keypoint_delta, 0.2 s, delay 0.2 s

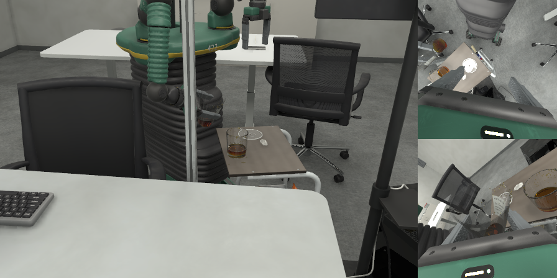R 17 559 1406, 72 42 55, 28 54 -79, 81. L 189 364 1606, 0 100 0, 74 0 68, 110. Base. Camera 1390, 0 44 90, 100 0 0

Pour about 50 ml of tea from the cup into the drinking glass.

R495498491502505496501497500 L500500500 B500500500
